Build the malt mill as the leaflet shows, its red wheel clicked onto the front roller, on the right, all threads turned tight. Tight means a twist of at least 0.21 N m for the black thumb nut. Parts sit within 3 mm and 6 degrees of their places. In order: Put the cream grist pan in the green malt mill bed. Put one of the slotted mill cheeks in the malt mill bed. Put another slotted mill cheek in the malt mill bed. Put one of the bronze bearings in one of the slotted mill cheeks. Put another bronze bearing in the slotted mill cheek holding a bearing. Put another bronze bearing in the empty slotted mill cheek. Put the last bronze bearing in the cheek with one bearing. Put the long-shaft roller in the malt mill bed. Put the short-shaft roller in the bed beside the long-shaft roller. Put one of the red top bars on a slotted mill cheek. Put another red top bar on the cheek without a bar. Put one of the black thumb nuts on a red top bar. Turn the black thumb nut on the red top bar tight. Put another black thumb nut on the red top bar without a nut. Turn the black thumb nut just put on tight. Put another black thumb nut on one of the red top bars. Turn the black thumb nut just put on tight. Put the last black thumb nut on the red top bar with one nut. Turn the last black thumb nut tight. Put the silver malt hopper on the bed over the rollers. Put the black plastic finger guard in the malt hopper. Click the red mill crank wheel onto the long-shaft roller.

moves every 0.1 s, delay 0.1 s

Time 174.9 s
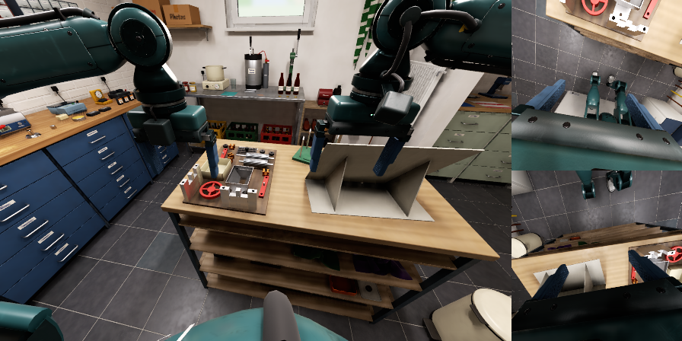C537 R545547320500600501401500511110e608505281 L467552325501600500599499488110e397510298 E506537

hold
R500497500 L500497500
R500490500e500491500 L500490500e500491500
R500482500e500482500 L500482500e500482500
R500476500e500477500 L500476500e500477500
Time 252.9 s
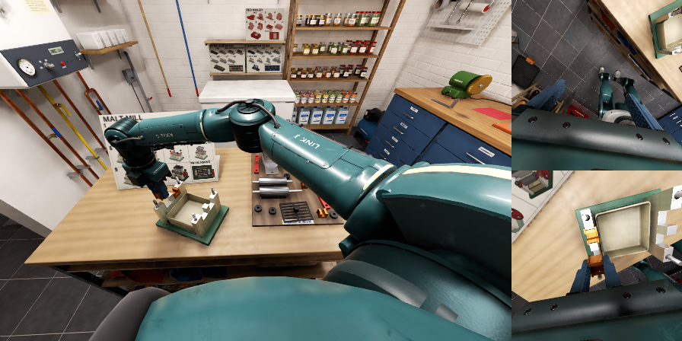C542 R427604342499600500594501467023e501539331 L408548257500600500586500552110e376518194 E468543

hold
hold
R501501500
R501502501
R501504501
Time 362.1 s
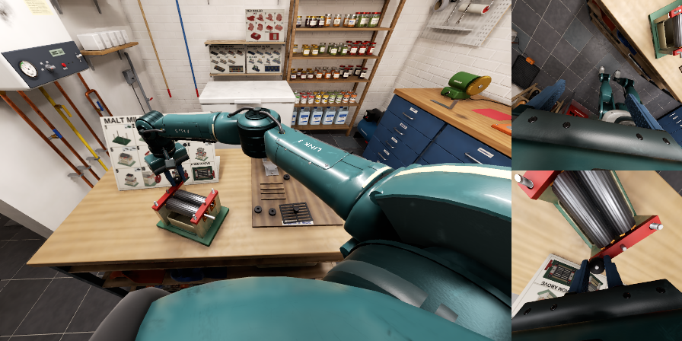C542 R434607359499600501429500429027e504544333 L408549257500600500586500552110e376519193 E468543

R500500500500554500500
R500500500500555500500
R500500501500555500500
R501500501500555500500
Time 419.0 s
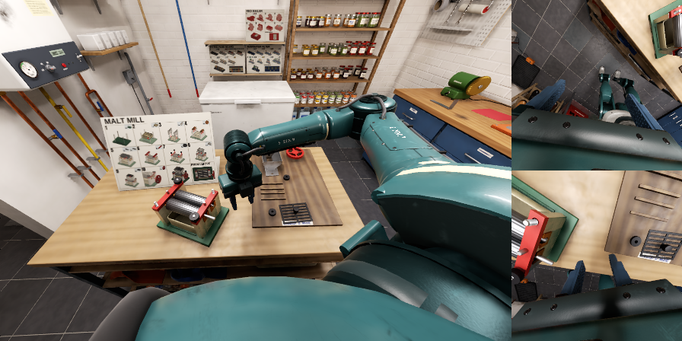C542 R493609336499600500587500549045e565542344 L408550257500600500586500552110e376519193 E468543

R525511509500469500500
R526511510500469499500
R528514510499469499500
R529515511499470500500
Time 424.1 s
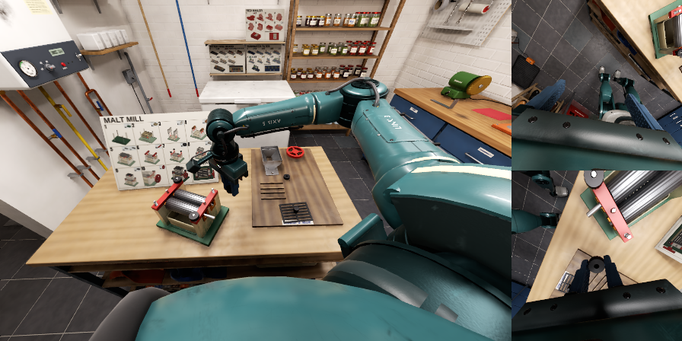C542 R481598341500600500423499564026e555534346 L408549257500600500586500552110e376518193 E468543

R458496495500471500500e457495498
R457496495500471501500
R455496495500470501500
R452496494500470501500
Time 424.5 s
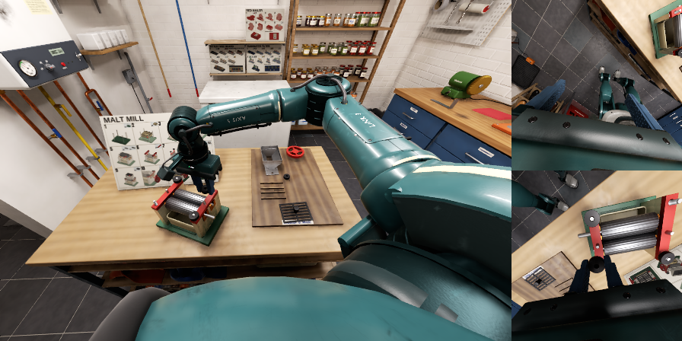C542 R462595339500600500403500525026e537533345 L408548257500600500586500552110e376518193 E468543

R450497494500471501500
R448498494500472501500
R448500494501474500500
R455503495501479501500
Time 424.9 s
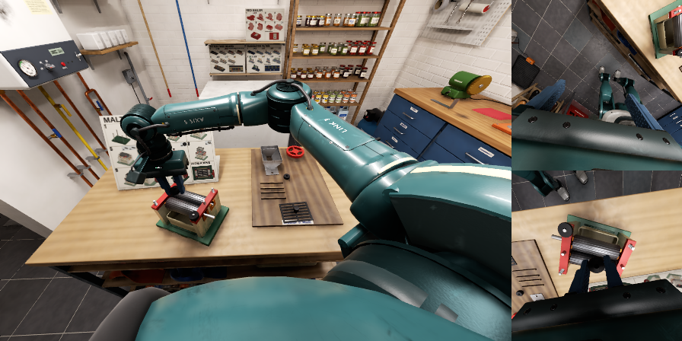C542 R441594336499600500402499481026e516534339 L408548257500600500586500552110e376518193 E468543

R465505496501486501500
R480508498500492501500
R491510500500496500500
hold
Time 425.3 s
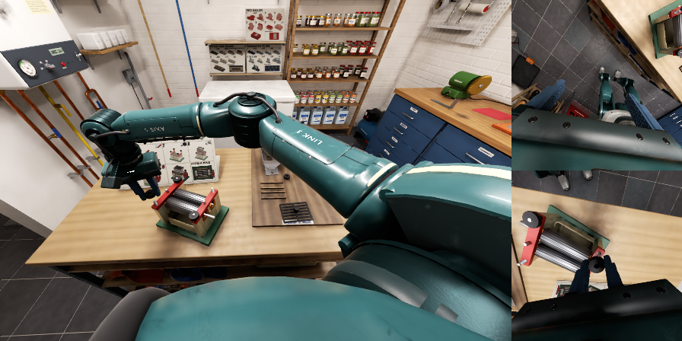C542 R425596334499600500409499459026e501537331 L408548257500600500586500552110e376518193 E468543

hold
R500500500
hold
R500501500
R500503500501500501500
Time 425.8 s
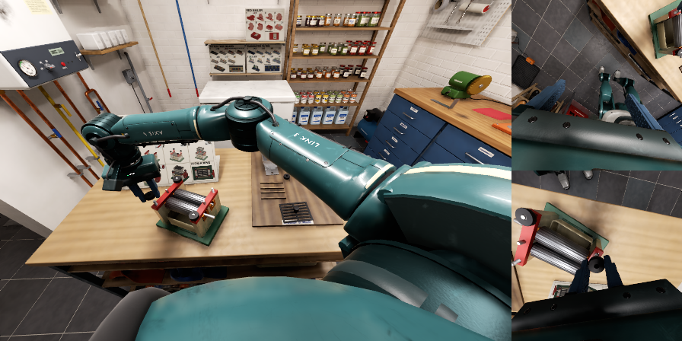C542 R425597334499600500409499458026e500537330 L408548257500600500586500552110e376518193 E468543

R500505501
R500505501501500500500
R500505501
R500506500
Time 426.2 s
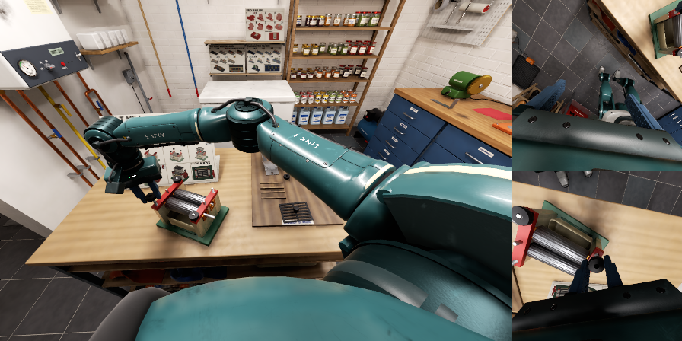C542 R424599335499600502409499458026e500538330 L408548257500600500586500552110e376518193 E468543

R500506500
R500505501
R500505501
R500506500
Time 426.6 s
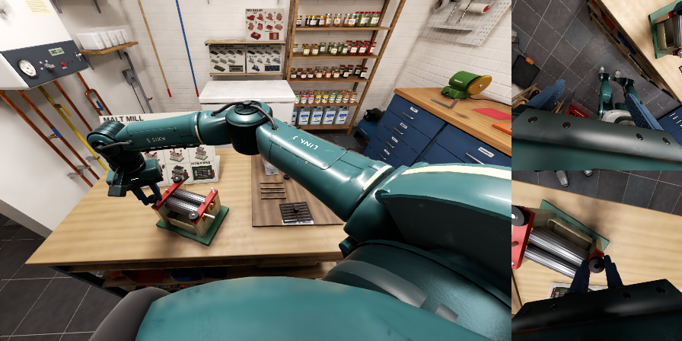C542 R425602335499600502409499458026e500539330 L408548257500600500586500552110e376518193 E468543

R500506499
R500505500
R500505500
R500505500
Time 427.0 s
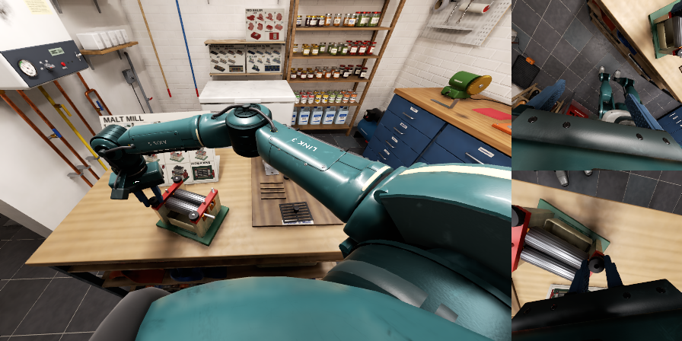C542 R424604335499600502409499458026e500541330 L408548257500600500586500552110e376518193 E468543

hold
R500502499
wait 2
R500502499500522500500
R500502499500543501500
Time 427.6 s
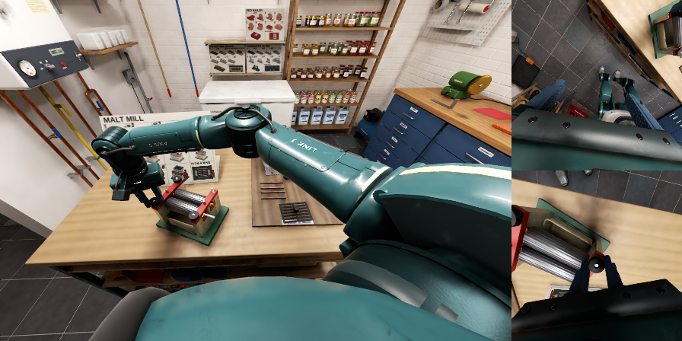C542 R424605335499600502409499458026e499541330 L408548257500600500586500552110e376518193 E468543

R500502499499551501500
R500502499499552501500
R500502499500553501500
R500502499500553501500
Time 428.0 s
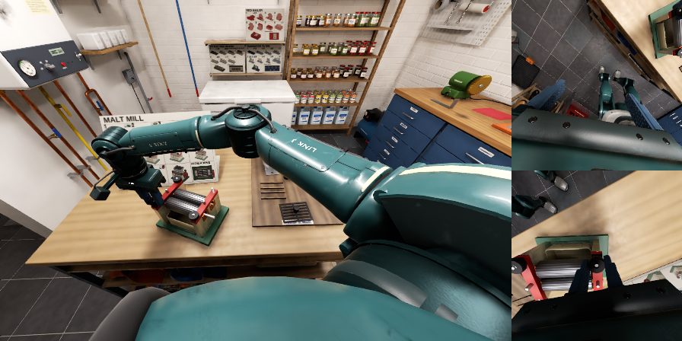C542 R425605335499600502403499525026e499541329 L408548257500600500586500552110e376518193 E468543

R500502499500553502500
R500502499500553502500
R500502499500553502500
R500502499500553502500
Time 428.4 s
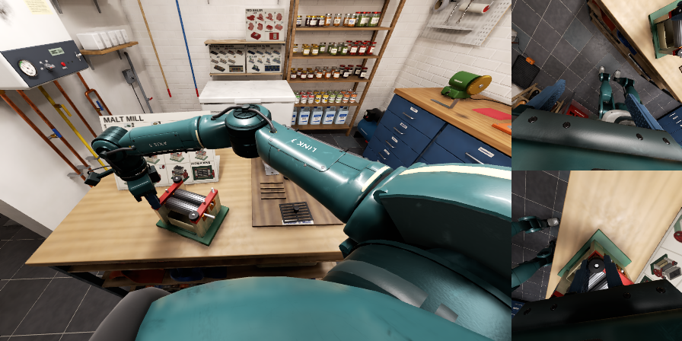C542 R425605335499600502449498586026e499541329 L408548257500600500586500552110e376518193 E468543

R500502499500553501500
R499502499500553501500
R499502499500553501500
R499502499500553501500
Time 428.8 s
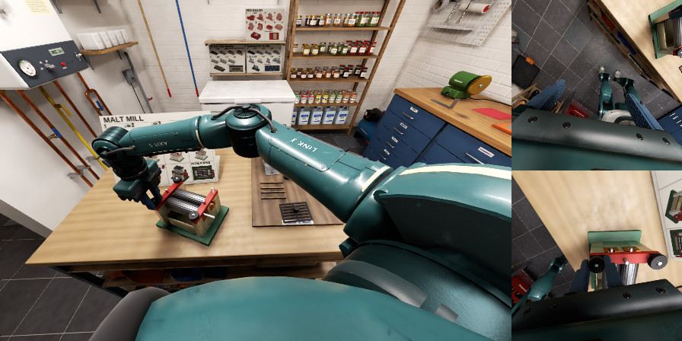C542 R425605335499600501525499597026e499541330 L408548257500600500586500552110e376518193 E468543

R499502499500553501500
R499502499500553501500
R499502499500553501500
R499502499500553501500
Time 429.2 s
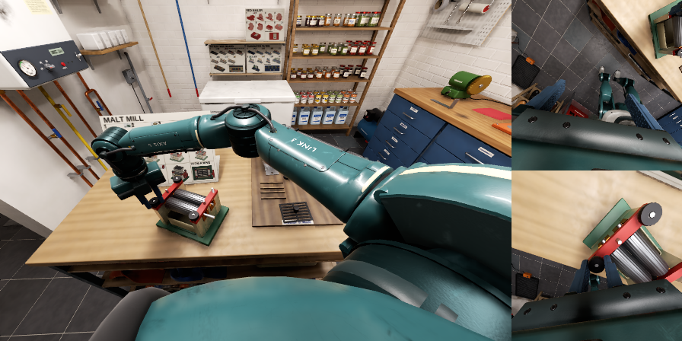C542 R425605335499600502586500552026e499541329 L408548257500600500586500552110e376518193 E468543

R499502500500553502500
R499502500500553502500
R499502500500553502500
R499502500500552501500e499496499
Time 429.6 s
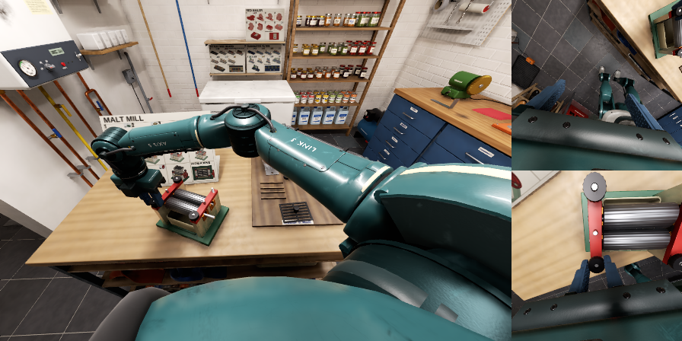C542 R425605335499600502597501476026e499541329 L408548257500600500586500552110e376518193 E468543

R499502500500553501500
R500502500500549502500
R500501500500531502500
R500501500500511501500
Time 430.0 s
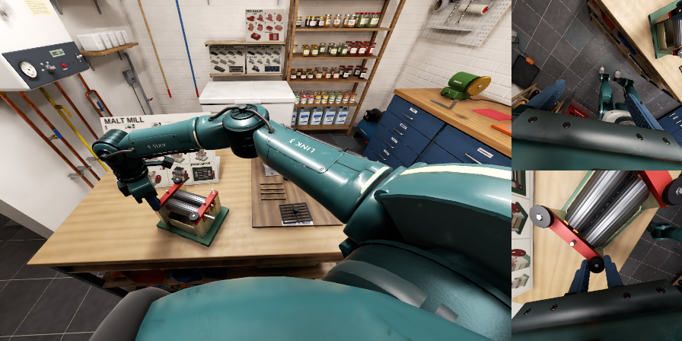C542 R424606335499600502554502416026e499540329 L408550257500600500586500552110e376519193 E468543

hold
hold
R500501500500500500510
R500501500500500500509
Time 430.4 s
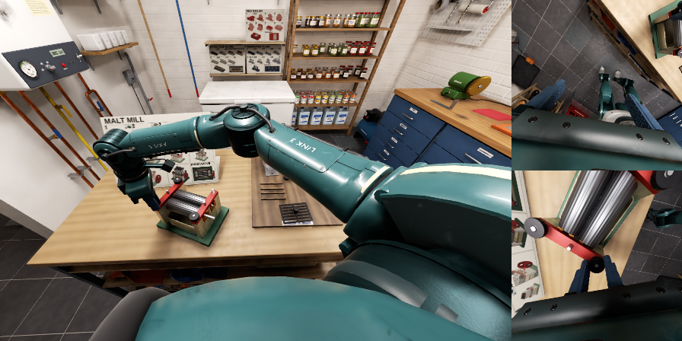C542 R424606335499600501545502411026e499540329 L408550257500600500586500552110e376519193 E468543

hold
R500500500
R500500500500488501500
R500500500500466500500
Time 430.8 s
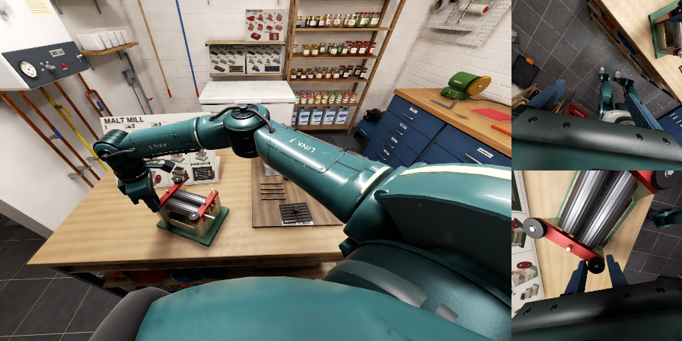C542 R424607335499600501545502411035e499541329 L408550257500600500586500552110e376519193 E468543

R500500500500450499500
R500500499501445499500
R500500499501445500500
R500500500500445500500
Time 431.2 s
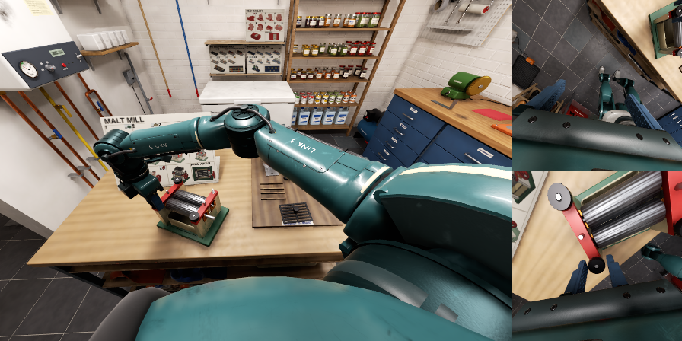C542 R425607335499600502590502455035e499541329 L408550257500600500586500552110e376519193 E468543

R500500500500445499500
R500500500500445499500
R500500500500444499500
R501500501500444500500
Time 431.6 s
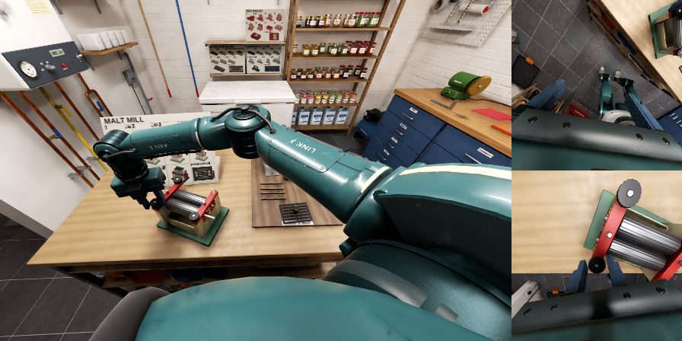C542 R425607334499600501594501535035e499541329 L408550257500600500586500552110e376519193 E468543

R500500500501445500500
R500500500501445500500
R500500500500445499500
R501500501500445499500
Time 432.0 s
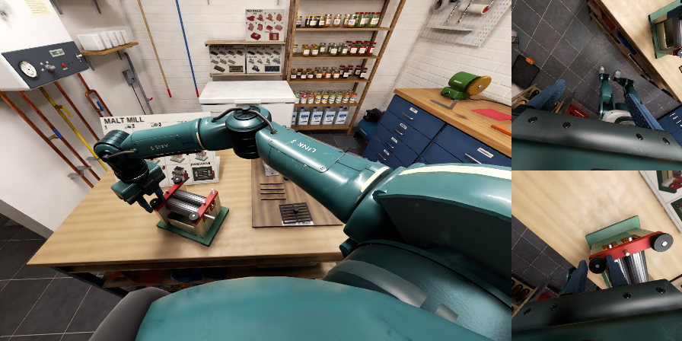C542 R425607334498600502537499593035e500542330 L408550257500600500586500552110e376519193 E468543

R500500501500445499500
R500500500500445500500
R500500500500444500500
R500500500501445499500
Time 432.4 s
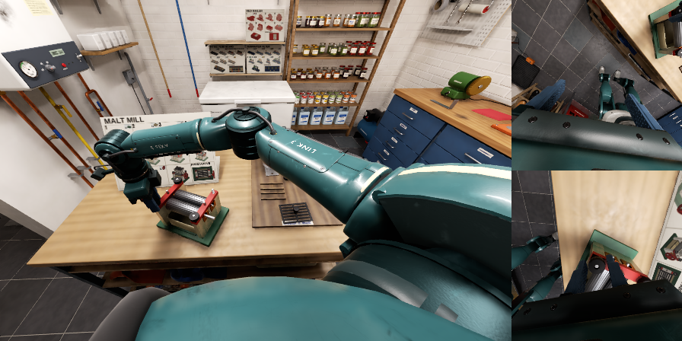C542 R425607335499600501457498590035e500542330 L408550257500600500586500552110e376519193 E468543

R500500500501445499500
R499500500500445499500
R499500501500445499500
R500500500500445500500
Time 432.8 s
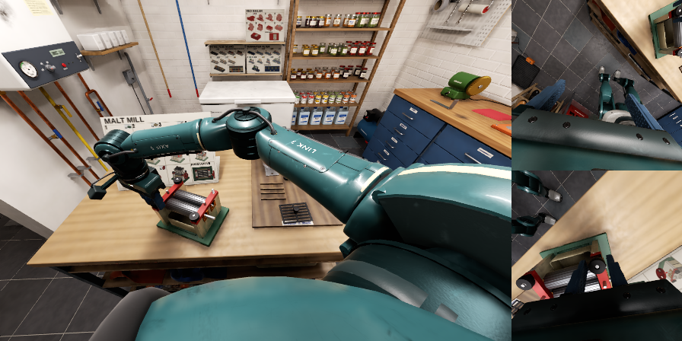C542 R425607335499600502405498530035e500542330 L408550257500600500586500552110e376519193 E468543

R500500500500445500500
R500500500500444499500
R499500500501444499500
R499500500501445499500
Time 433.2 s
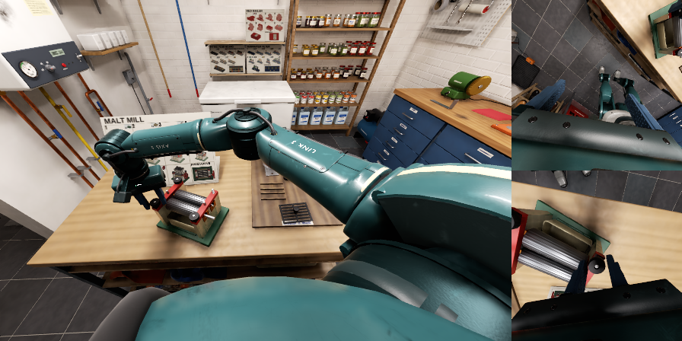C542 R425607335498600501413499450035e500543329 L408550257500600500586500552110e376519193 E468543

R500500500500457499500
R500500500500479500500
hold
R500500500500500500500
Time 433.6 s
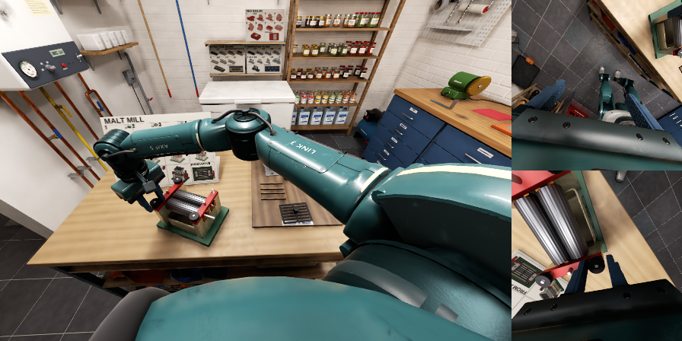C542 R424607335498600502456501410035e499543329 L408550257500600500586500552110e376519193 E468543

R500500500500500500465
hold
hold
hold
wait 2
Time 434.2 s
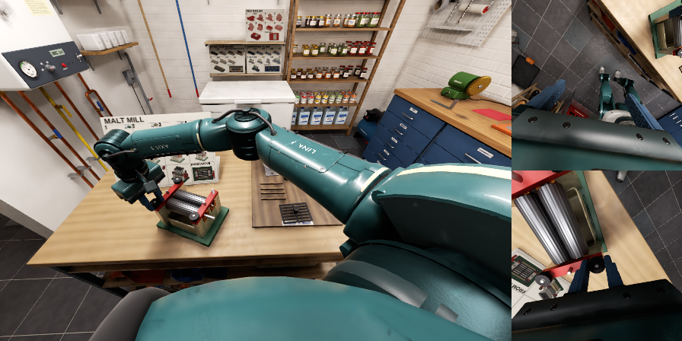C542 R424607335498600502457501410028e500543329 L408550257500600500586500552110e376519193 E468543

hold
hold
R500500499500513500500
R500500499500534500500
R500501500499549500500
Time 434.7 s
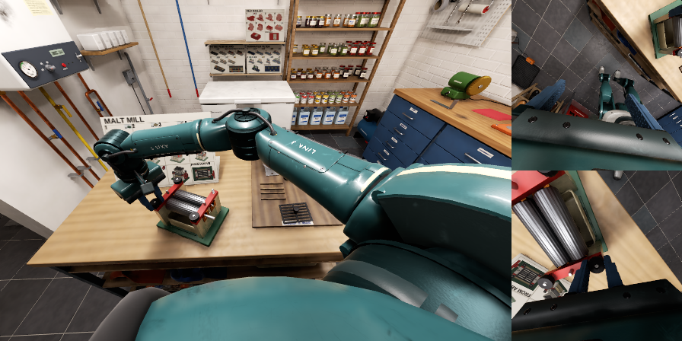C542 R424607335498600502444501417027e500543329 L408550257500600500586500552110e376519193 E468543

R500501499499555501500
R500501499500556501500
R500500499499555501500
R500500499499555502500
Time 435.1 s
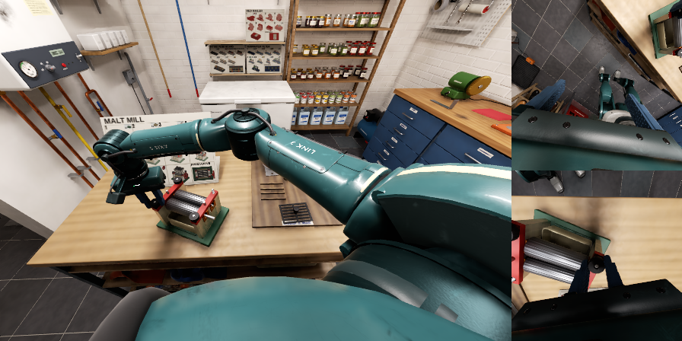C542 R425607335499600502401500483027e499543329 L408550257500600500586500552110e376519193 E468543

R500500499500555502500
R500500499500556501500
R500500499500555501500
R500500499500555502500
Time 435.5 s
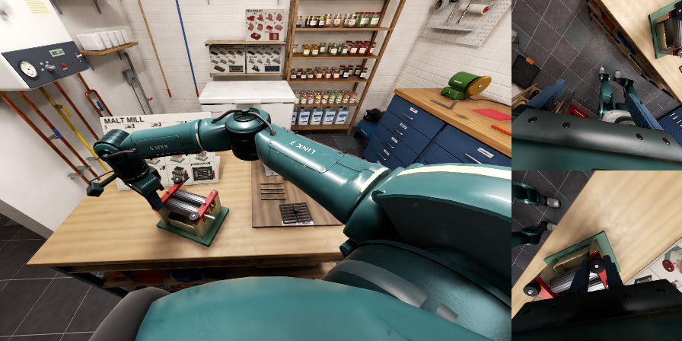C542 R425607335499600502421499561027e499543329 L408550257500600500586500552110e376519193 E468543

R500500499500556502500
R500500499500556502500
R500500499500555501500
R499500499500555501500
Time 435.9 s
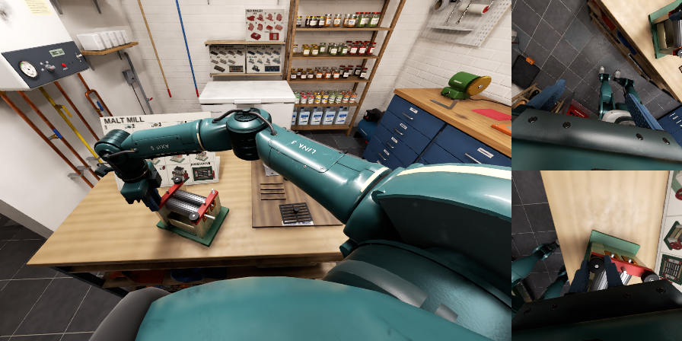C542 R425607335499600501491499600027e500543329 L408550257500600500586500552110e376519193 E468543

R499500499500555501500e501496500
R499500499500555501500
R499500499500555501500
R499500499500556501500
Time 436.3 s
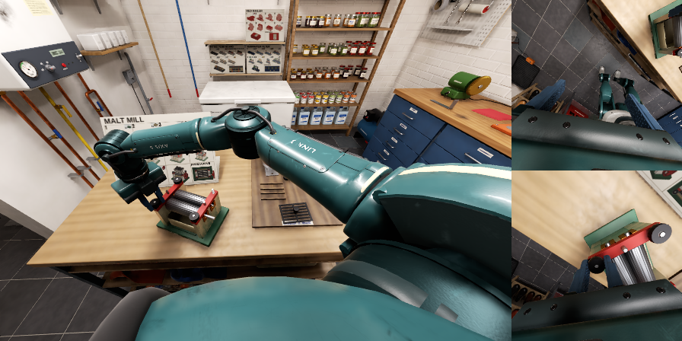C542 R425607335499600501567500574027e499542329 L408550257500600500586500552110e376519193 E468543

R499500499500556501500
R499500500500555501500
R499500500500555501500
R499500500500555502500
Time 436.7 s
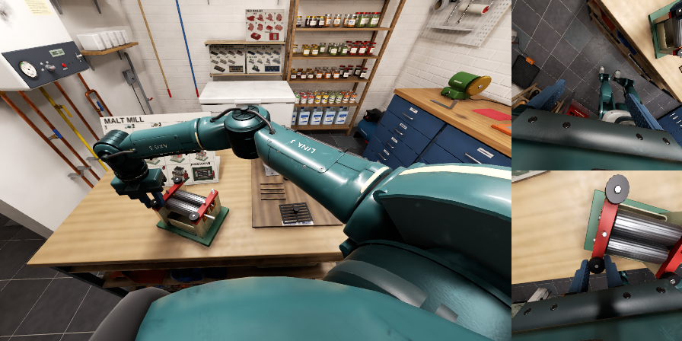C542 R425607335499600502600501501027e499541329 L408550257500600500586500552110e376519193 E468543

R499500500500556502500
R499500500500556502500
R499500500500555501500
R500500500500543501500
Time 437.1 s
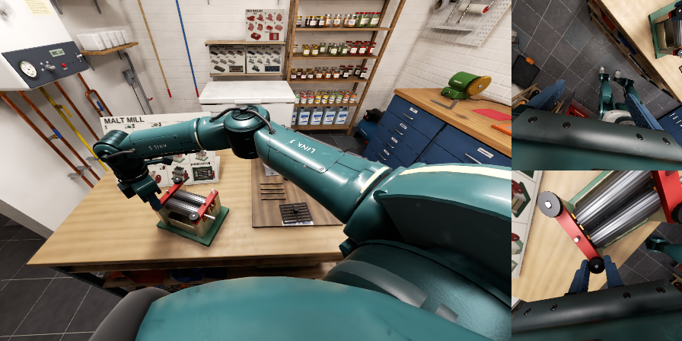C542 R424607335499600502568502427027e499541329 L408550257500600500586500552110e376519193 E468543

R500500500500521501500
hold
hold
R500500500500500501510
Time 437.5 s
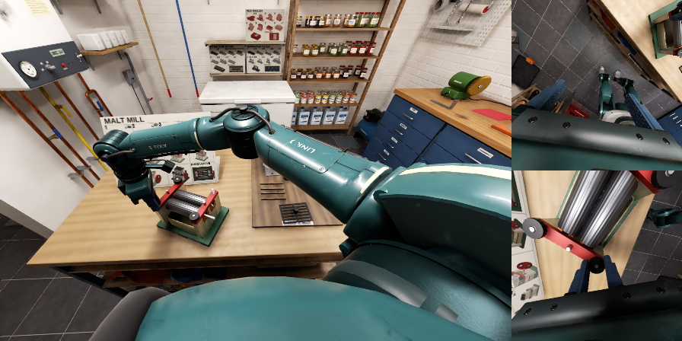C542 R424607335499600501545502411027e499541329 L408550257500600500586500552110e376519193 E468543

R500500500500500501508
R500500500
hold
R500500500500496500500
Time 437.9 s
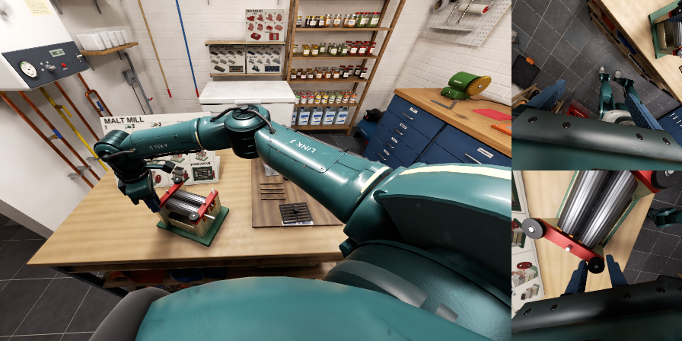C542 R424607335499600501545502411035e499541329 L408550257500600500586500552110e376519193 E468543

R500500500500477500500
R500500500500457500500
R500500500501447499500
R500500500501445499500
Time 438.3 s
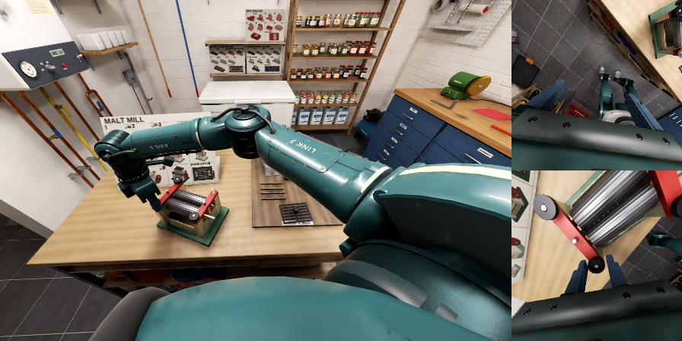C542 R424607335498600501578502437035e499541329 L408550257500600500586500552110e376519193 E468543

R500500500500444499500
R501500500500444499500
R501500500500445500500
R500500500500445500500
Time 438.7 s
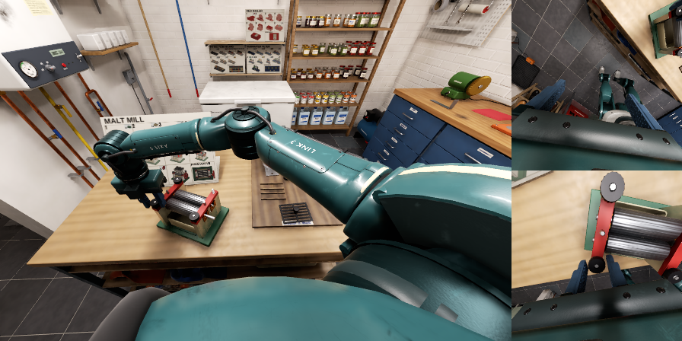C542 R425607334499600501599501516035e499542329 L408550257500600500586500552110e376519193 E468543

R500500500501445500500
R500500500501445499500
R500500501500445499500
R500500500500444499500
